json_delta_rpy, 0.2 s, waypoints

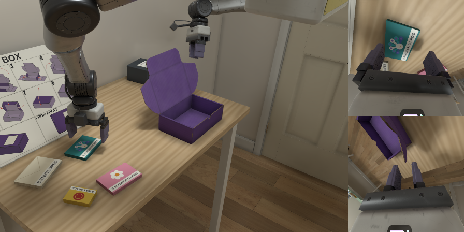R 376 -128 1001, -23 36 -90, 84 -39 -38, 28. L 437 368 857, 0 0 -100, -90 -43 0, 94. Base. Camera -238 873 1408, 50 -71 -51, -80 -60 5

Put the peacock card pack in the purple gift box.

{"right": {"position": {"x": -0.1, "y": 1.0, "z": -0.9}, "rotation": {"roll": 0.1, "pitch": -0.3, "yaw": 0.0}}, "left": {"position": {"x": 13.3, "y": 12.3, "z": -4.0}, "rotation": {"roll": 0.0, "pitch": 0.0, "yaw": -6.0}}, "base": {"forward": 0.3, "left": 0.0, "turn_left": 0.0}}
